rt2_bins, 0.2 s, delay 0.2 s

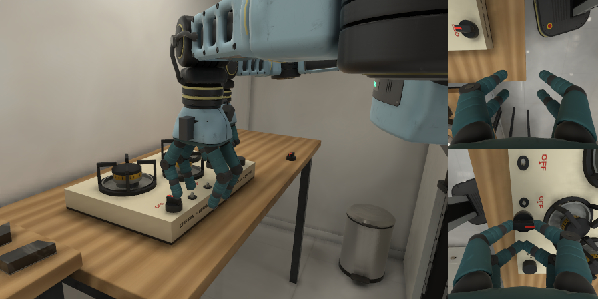R 466 -61 129, 0 0 -100, 96 -26 0, 26, tips 18 -21 131, 19 21 130, -19 5 126, -19 -6 126. L 419 234 162, 0 -1 -100, -96 28 0, 49, tips 19 32 131, 19 -32 131, -19 -32 131, -19 32 131. Base. Camera 289 671 361, 20 -94 -28, -97 -22 3

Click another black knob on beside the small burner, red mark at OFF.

0 131 137 117 128 128 128 230 128 128 128 128 128 128 128 128 128 128 128 128 128 128 128 128 128 128 143 128 128 128 128 128 128 128 128 128 128 128 128 128 128 128
